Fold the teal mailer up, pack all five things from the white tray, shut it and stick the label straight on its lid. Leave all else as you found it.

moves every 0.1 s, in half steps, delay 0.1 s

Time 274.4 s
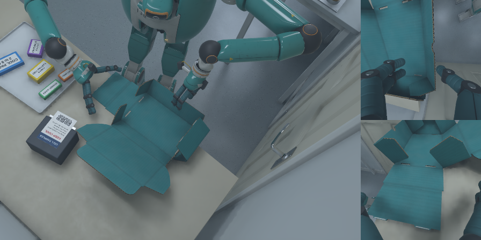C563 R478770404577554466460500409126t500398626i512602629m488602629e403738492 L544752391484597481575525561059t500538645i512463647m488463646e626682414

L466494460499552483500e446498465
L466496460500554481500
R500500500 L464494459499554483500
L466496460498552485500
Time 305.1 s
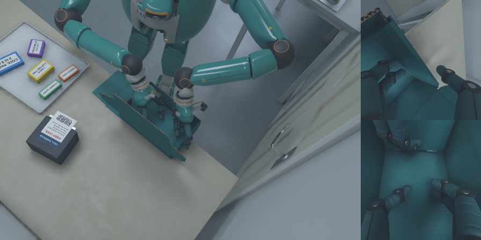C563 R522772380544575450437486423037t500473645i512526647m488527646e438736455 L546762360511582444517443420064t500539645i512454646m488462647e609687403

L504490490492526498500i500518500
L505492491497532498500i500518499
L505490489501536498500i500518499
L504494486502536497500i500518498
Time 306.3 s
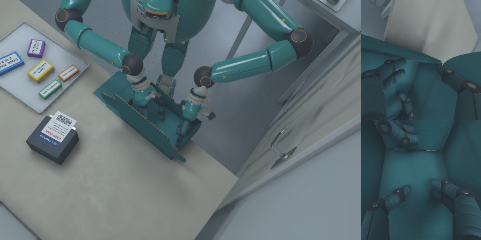C563 R523772380544574449437486424037t500473645i512526647m488527646e439736455 L543759360480581445475442423058t500539645i512464646m488462647e620683410

Li500512499
Rt500492502
L510506483494502499500i500511499
L510508480490502501500
L511510478488502500500
L511510478488502500500i500509499
Rt500492502 L513512480487502502500i500508500
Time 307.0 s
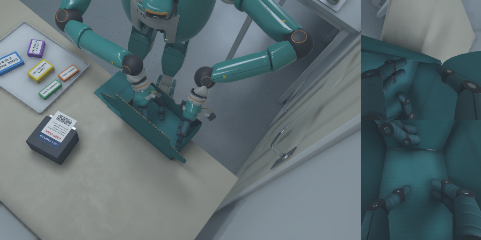C563 R523772380544574449437486424037t500473645i512526647m488527646e439736455 L543760359478578442474438426058t500539645i512466646m488462647e622684411

L513512480489502503500
L513510480i500505501
Li500504501
Rt500492502 L511508481495500497500i500502502
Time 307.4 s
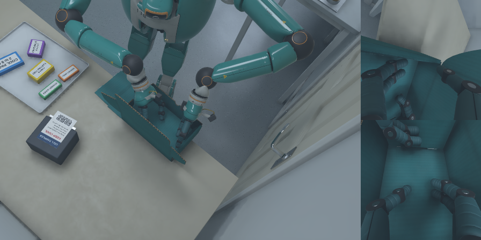C563 R523772380544574449437486424036t500473645i512526647m488527646e439736455 L543760358476575439475434429057t500539645i512468645m488462647e623685411

Li500501502
Li500500502
hold
L514508481501500498500i500499501
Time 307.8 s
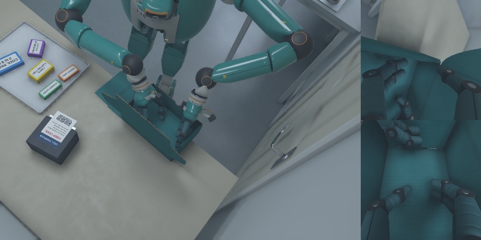C563 R523772380544574449437486424036t500473646i512526647m488527646e439736455 L542760358476575438474434430057t500539645i512467647m488462647e623685411

L515508479505500496500i500498501
L516506477504500493500i500497501
L518508478504500493500i500497501
Rt500493501 L521508478504500493500
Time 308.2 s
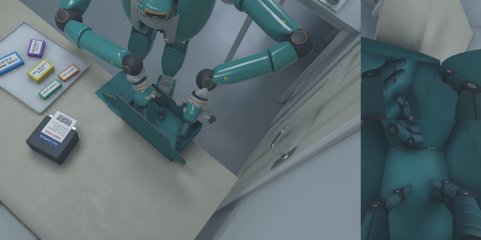C563 R523772380544574449437486424037t500473646i512526647m488527646e439736455 L543760357476578442473438427058t500539645i512465647m488462647e622684411

L519508481503500495500i500497501
L517508484
L516508486500498496500
hold
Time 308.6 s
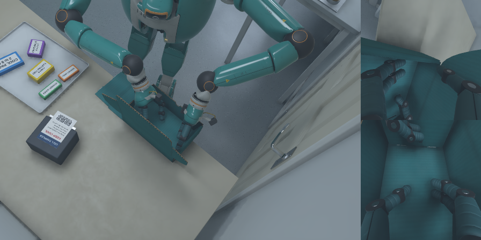C563 R523772380544574449437486424037t500473645i512526647m488527646e439736455 L543760356477580445472440425059t500539645i512463647m488462647e622683411

L516508486i500498500
hold
L513508489498494496500
L507506493498490496500
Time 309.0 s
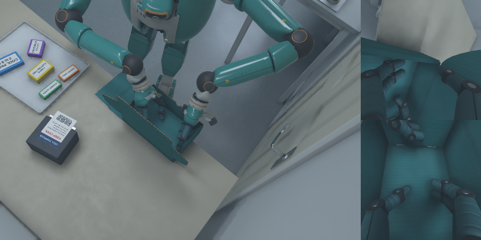C563 R523773380544574449437486424037t500473645i512526647m488527646e439736455 L543760356478580444473440425059t500539645i512462646m488462647e621683410

L503504495499488497500
L500502496499488497500
L501506498499492497500
Rt500494502 L501512498501496498500
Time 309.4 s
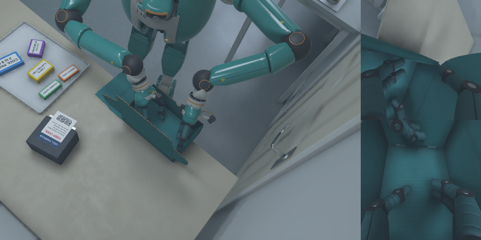C563 R523773380544575450437486424037t500473645i512526647m488527646e439736455 L543760356483580442478440423059t500539645i512463647m488462647e619684409

L502514497501496498500
L502514497
L500514496500498500500
L502514497500498500500
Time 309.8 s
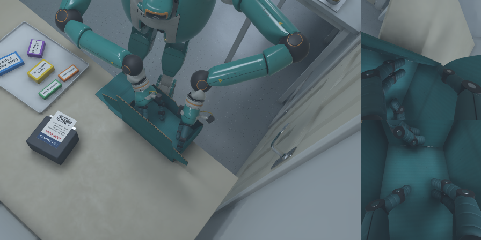C563 R523773380544575450437486424037t500473645i512526647m488527646e439736455 L543762356485580442480440423059t500539645i512462647m488462647e618685408

L502514497500498500500
L502514497500498500500
L502512497
hold
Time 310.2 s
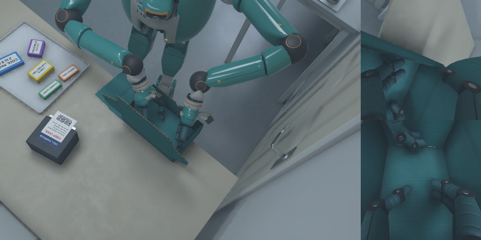C563 R523772380544574450437486424037t500473645i512526647m488527646e439736455 L543763356485579441481439423061t500540645i512462647m488462647e617686408

Lt500498500
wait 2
L504500498t500497500
L507494500503498499500
L509494501503492499500
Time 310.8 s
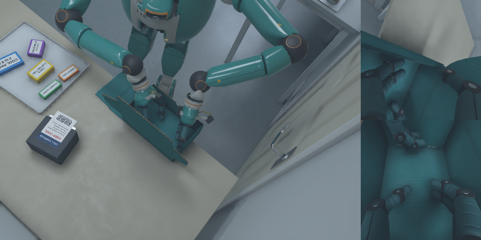C563 R523773380544574450437486424037t500473645i512526647m488527646e439736455 L543762356485580441481439423060t500539645i512461647m488462647e618686408

L511498502501488498500t500498500i500501500
L507506500
L502514497
L500518496i500501500
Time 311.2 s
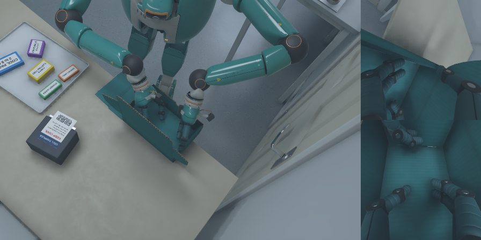C563 R523772380544575450437486424037t500473645i512526647m488527646e439736455 L544762356488580441485439422059t500538645i512462647m488462647e617686408

L500520496e493502496
Rt500494502 L501524494503498499500i500502500
L501526494
Lt500497501
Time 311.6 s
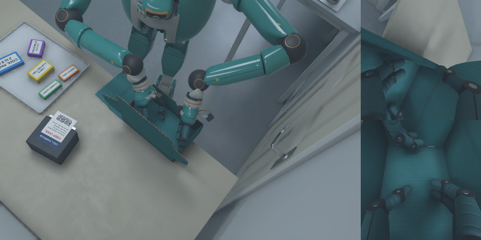C563 R523772380544574449437486424036t500474645i512526647m488527646e439736455 L544763356489579439486438423061t500540645i512462647m488462647e617686407

L501524494t500498501m500501500
Lt500495501i500503500m500503500
Lt500493500i500504500m500505500
R493522500t500489501i500504500m500503500
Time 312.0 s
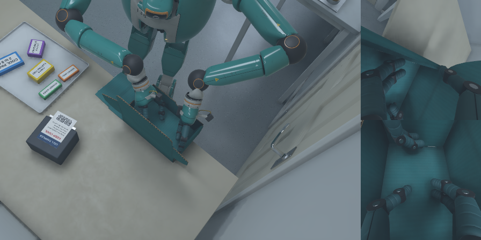C563 R523773380544574450437486424035t500474645i512526647m488527646e439736455 L544763356488578439486437423061t500541645i512463647m488464647e617686407

R496508500t500478500i500512500m500512500
R498492499t500467499i500520500m500520500
R501470503t500458497i500525500m500525500
R497446505t500468496 Lt500494501i500502500m500499500
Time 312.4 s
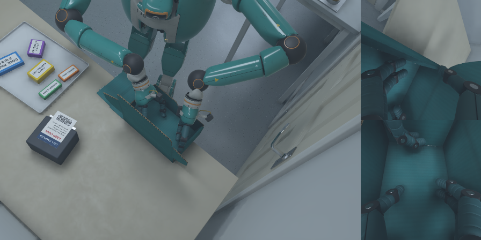C563 R523770381542576450437485424081t500445645i512543647m488544647e439735454 L544764356488578438486437423058t500542645i512465647m488467647e617686407

R483422516t500494499e473460491 Lt500495501i500500499m500498500
R472414527501500498500t500509502e459458498 Lt500496501i500499500
R452430544499500490500t500513503 Lm500498500
R434458554497500482500 Lt500494500
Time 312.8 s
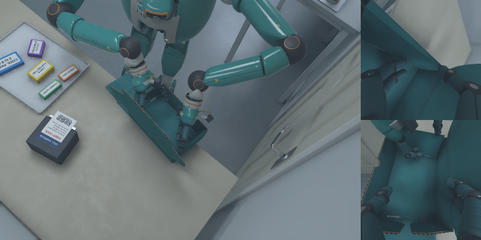C563 R517752387544574449437486424096t500441645i512554647m488554647e429728455 L544764356489578439486438423061t500543645i512465646m488465647e617686407

R420484561497500475500 Lt500491500i500502500m500502500
R417504564494500471500t500501500 Lt500488499i500504499m500504499
R422530558489500468500
R437554546482500464500 Lt500491500i500502500m500501500
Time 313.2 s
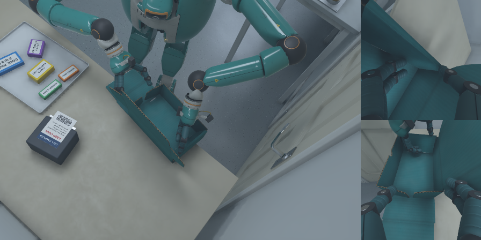C563 R500752401558560446434495425093t500444646i512554647m488554647e410737478 L544764356488578439485438423056t500541645i512467646m488468646e616686407

R463584526476498462500 Lt500492500i500501500m500501500
R484600507472500464500e498556599 Lt500493500m500499500
R494570499481502477500e503530553 Lt500494500i500499500m500499500
R497526498 Lt500495500i500498500m500498500
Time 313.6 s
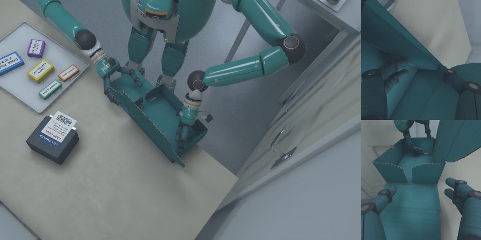C563 R495767404570535437434498425093t500444646i512554647m488554647e407748499 L544764356489578439485438423056t500541645i512468646m488468646e616686407

R499506497498500499500
Lt500495500m500498500
Lt500495501i500498501
Lt500495501
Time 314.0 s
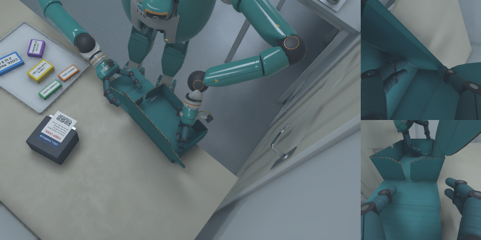C563 R494768404570534437434498425093t500444646i512554647m488554647e407748499 L544764356489578439485438423059t500542645i512466646m488466646e616686407

Lm500499501
R501504498 Lt500493500i500501500m500501500
R503504499 Lt500489499i500503499m500503500
hold
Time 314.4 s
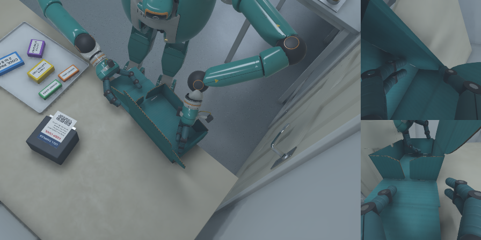C563 R495768404570534437434498425093t500444646i512554647m488554647e408749499 L544764356489578439485438423060t500543645i512465646m488466646e616686407

R501502498
Lt500491500
Lt500493500i500500501m500499500
Re493488493 Lt500494500i500499500m500498500
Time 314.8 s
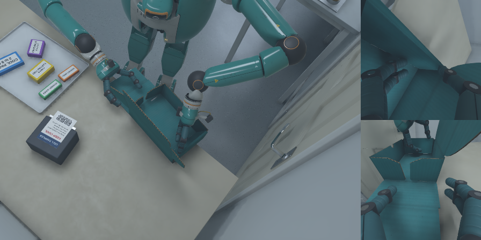C563 R495768404570534437434498425093t500444646i512554647m488554647e408749499 L544764356489578439485438423057t500542645i512467646m488468646e616686407

Re479464480 Lt500495500
Re472450473 Li500498500m500498500
Re474450473
Re481456474 Lt500495500m500498500
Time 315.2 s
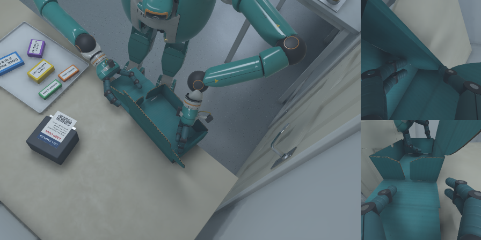C563 R495768404570534437434498425093t500444646i512554647m488554647e403740494 L544764356489578439485438423060t500543645i512466646m488466646e616687407

Re486462477 Lt500494500m500499500
Re489466479 Lt500492500i500501500m500501500
Re493470481 Lt500490500i500502500m500503500
Re493474484 Lt500489500i500503500
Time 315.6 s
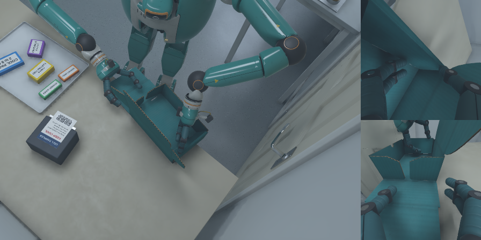C563 R495768404570534437434498425093t500444646i512554647m488554647e400732490 L544764356489578439485438423060t500543645i512466646m488466646e616687407

Lt500490500i500502500
Lt500492500i500501500m500500501
Lt500493500i500499500m500499500
Lt500494500m500498500
Li500498501
Lm500498500
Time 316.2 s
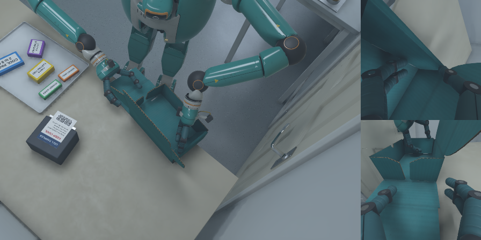C563 R495768404570534437434498425093t500444646i512554647m488554647e400731489 L544764356489578439485438423059t500542645i512466646m488466646e616687407

Rt500495500i500505500m500505500
Rt500481497i500520497m500520497 Li500499500
Rt500464488i500536489m500532491
Rt500461482i500539484m500541484
Rt500472484m500529486
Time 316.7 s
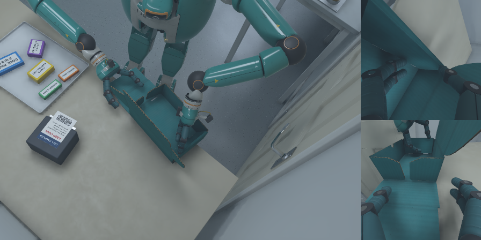C563 R495768404570534437434498425126t500420640i512579642m488577643e400731489 L544764356489578439485438423060t500543645i512466647m488465646e616687407

Rt500485489i500517489m500519488
Rt500492493
Rt500493494
R503500499t500497497
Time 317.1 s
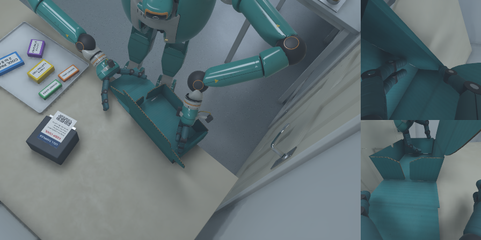C563 R495768404570534437434498425126t500399627i512601629m488601629e400731489 L544764356489578439485438423060t500543645i512465647m488465646e616687407

R522500502500508500500t500499499e515534509 Lt500492500i500501500m500501500
R544496505500516500500e537578520
R551494501500518500500
R551496494500516500500
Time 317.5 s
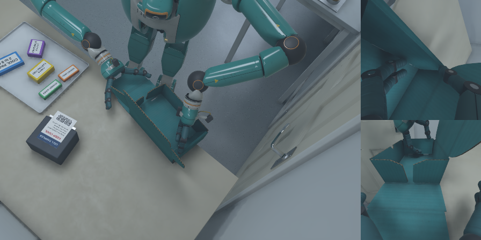C563 R501767405565534432428498430126t500398626i512601629m488601629e407743492 L544764356489578439485438423060t500543645i512466647m488466646e616687407

R544496482500510500500 Lt500493500
R534500474
R526502473
R521504480
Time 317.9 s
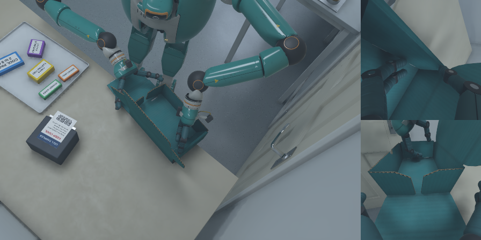C563 R510767401561534428424498435126t500398626i512601629m488601629e415750487 L544764356489578439485438423060t500543645i512466647m488466646e616687407

R519502481
R517502480 Lm500499500
R513500487 Lt500494500i500499500
hold
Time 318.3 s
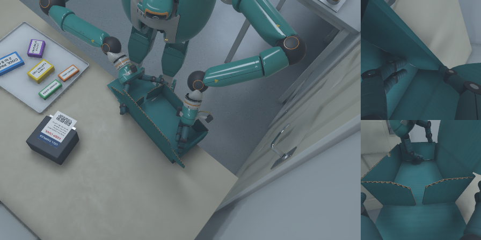C563 R514767397561534428424498435126t500398626i512601629m488601629e419751484 L544764356489578439485438423060t500543645i512466647m488466646e616687407

Lt500493500i500500499
R499502497 Lt500492500i500501500m500501500
Lt500491500i500502500m500502500
Rt500502501i500498501m500498501 Lt500490500
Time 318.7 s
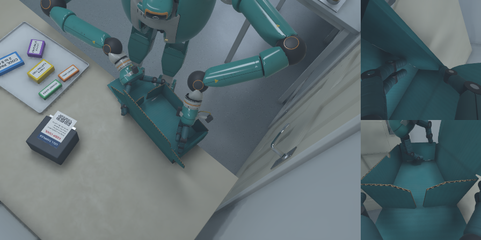C563 R514767397561534428424498435126t500398626i512601629m488601629e419751484 L544764356489578439485438423060t500543645i512466646m488466646e616687407

R501502498t500510509i500489507m500489507
R501504498t500503502i500498502m500498502 Lt500492500i500501500
R501508498i500499501m500499501 Lt500493500m500499500
Rt500505504i500496502m500496502 Lt500494500i500499500
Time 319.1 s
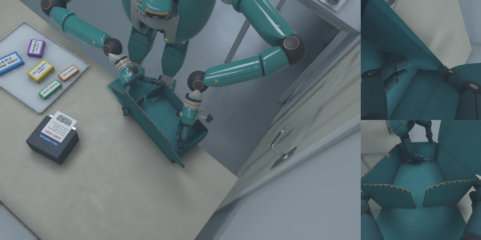C563 R514768397561534428424498435126t500403629i512597632m488597632e419751484 L544764356489578439485438423059t500542645i512467646m488467646e616687407

R501504498t500504503i500496501m500496501
Rt500503503i500496501m500496501 Lm500499500
R499502497i500501499m500501499 Lt500494500m500499500
Rt500507505i500495504m500495504 Li500499500
Rt500516509i500489507m500489507
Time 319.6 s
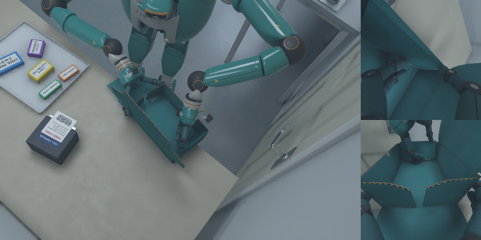C563 R514768397561534428424498435126t500405632i512593634m488592634e419752484 L544764356489578439485438423060t500543645i512466646m488466646e616687407

Rt500521511i500484509m500484509 Lt500493500
Rt500518509i500486507m500488506 Lt500491500i500501500m500501500
Rt500513507i500487506m500489504 Lt500489500i500502500m500502500
Rt500507504i500494503m500493503 Li500503500m500503500
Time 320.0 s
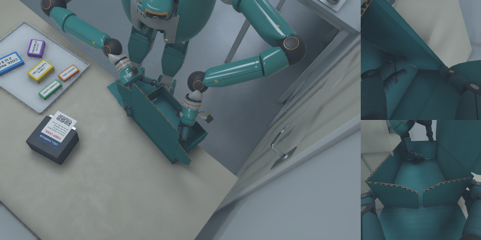C563 R514768397561534429425498434126t500415638i512585639m488583640e419751484 L544764355489578439485438423061t500544645i512466646m488466646e616687407

Rt500514507i500489505m500488505
R502504497
R503504495i500490504m500488505 Lt500490500i500500499m500499500
R504504493t500513507i500492504m500489505 Lt500492500i500499500
Rt500512505i500493503m500490504e501496494 Li500498500m500498500
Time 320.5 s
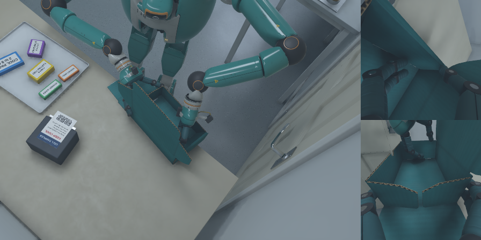C563 R514768397561534429424498435126t500414638i512583640m488582641e419752484 L544764355489578439485438423059t500543645i512468646m488468646e616687407

Rt500510505i500495503m500491504 Lt500494500i500495501m500495500
Rt500508504i500496502m500492503 Lt500493500
Rt500506503i500497501m500493503 Lt500492500i500496500
Lt500490500
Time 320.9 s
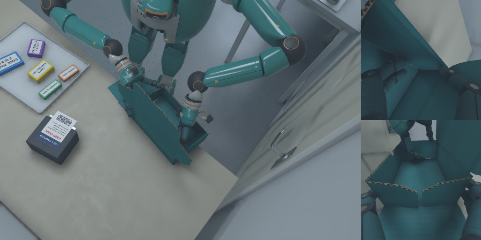C563 R514768397561534428424498435126t500414638i512584640m488582641e419751484 L544764355489578439485438423064t500545645i512464647m488464646e616687407

Rt500506503i500498501 Lt500489500
Rt500507504i500497502m500492504 Lt500487500
Rt500509505i500495503m500490505 Lt500486499
Lt500485499
Rt500508504i500496502 L502512501504500500500t500485499
Rt500506503i500497502m500491504 L503510499503500499500t500484499
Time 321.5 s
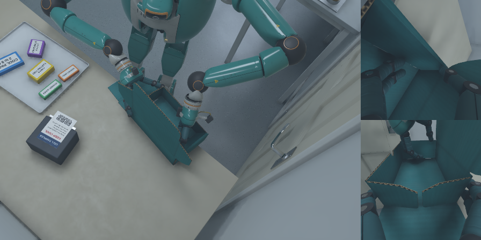C563 R514768397561534428424498435126t500413638i512584640m488582641e419751484 L544764355489578439486438423064t500543646i512462646m488463646e616687407

Rt500504502i500499501m500492503 L503508499502500501500t500484499
Rt500503502m500494503 L503504499500500500500t500484498i500501500
R502502497i500499500m500495502 L503504499500500500500
Rt500503502m500496502 L501502498500498500500
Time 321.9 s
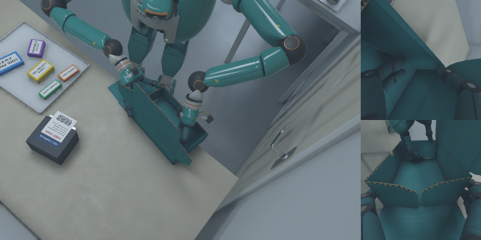C563 R514768397561534428424498435126t500412637i512584640m488582641e419751484 L544763354488577437486436425057t500536646i512462646m488463646e617687407

Ri500501500m500497501 L501502498500498500500t500493499
Rt500503502m500498501 Lt500498499
L499500497t500508501
Rt500502501m500499501 Lt500510501
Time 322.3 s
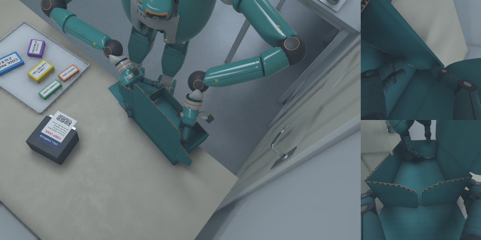C563 R514768396561534428424498435126t500412637i512586639m488582641e419751483 L544763354489576436486435425048t500528644i512463646m488463646e617687407

R500500500m500499500 L500500500t500509501
Ri500499500m500499500 Li500500501
Rt500501501m500500499
Rm500501500
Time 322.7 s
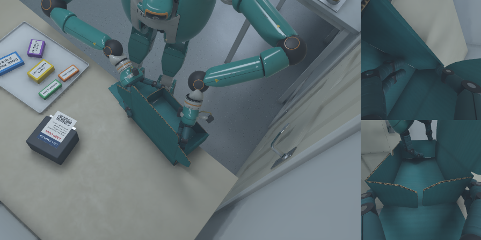C563 R514768396561534428424498435126t500412637i512587639m488583640e419751483 L544763354489576436486435425058t500538645i512463647m488463646e617686407

R501502503t500503501i500498501m500498501 L498502499497500501500
R501504503t500504502i500497502m500496502 L499500497
Rm500497502 L500498496497500501500i500501500
Rt500504503i500495503m500496502 L500496496497500501500
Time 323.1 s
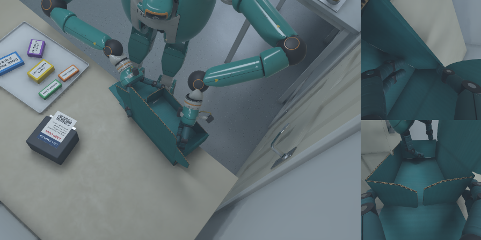C563 R514768396561534428424498435126t500412637i512587638m488584640e419751484 L544762354489575435487434426059t500538645i512462647m488463646e617687408

Rt500506503i500494503m500494503 L499498497497500501500i500501499
Rt500505503i500495503
Rt500503502i500497502 Li500501499
Rt500502501i500499500m500497501
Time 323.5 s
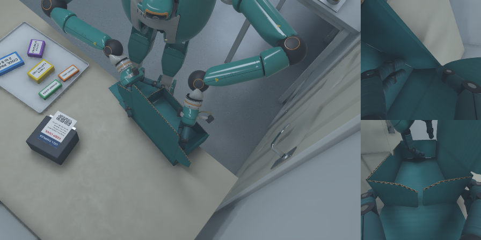C563 R514768397561534428424498435126t500413638i512585640m488583641e419751484 L544762353488574434487433427059t500538645i512462647m488463646e617687408

Rt500501501m500499501
Li500501500
Rm500501500
Rt500501501i500499501 L503502499
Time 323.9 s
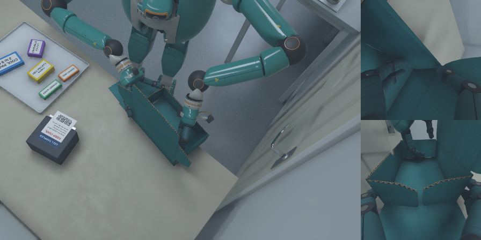C563 R514769397561534428424498435126t500412638i512586639m488584641e419751484 L544762353488574434487433427058t500538645i512463646m488463646e617687408

Ri500499501
L500502500
Rm500500499 L500502500
Rt500502500
